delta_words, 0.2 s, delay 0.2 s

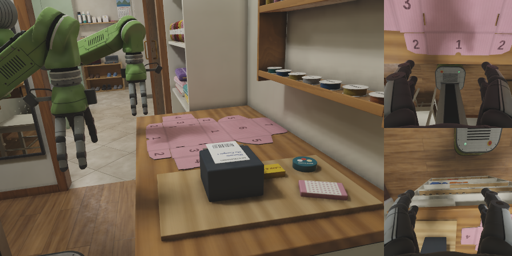R -267 237 588, 0 100 0, -16 0 99, 126, tips 18 -74 147, 18 74 147, -18 74 147, -18 -74 147. L -198 236 967, 0 100 0, 16 0 -99, 126, tips 18 74 147, 18 -74 147, -18 -74 147, -18 74 147. Base. Camera 1193, -2 32 95, 100 6 0

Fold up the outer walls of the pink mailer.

R right 73 down 7 away 46 tipaway 3 cw 5 tipright 8 close 24t500515499i500484499m500484499r500516499 L right 45 down 19 away 30 ccw 33 tipright 5 close 24t500485500i500517500m500517500r500483500 B500500500
